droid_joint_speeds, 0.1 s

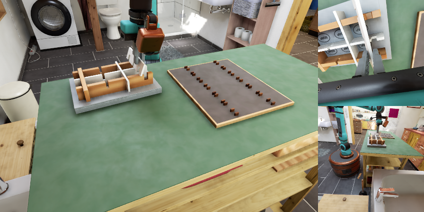R joints -3 -2 102 -5 78 -23, 644 14 964, 5 -8 -100, -45 89 -9, 11. Base. Camera 1261 112 1253, -79 -4 -62, -5 100 0

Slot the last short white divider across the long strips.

[0.11, 0.05, -0.06, 0.19, 0.09, -0.14, 0.93, 0.000, 0.000, 0.00]
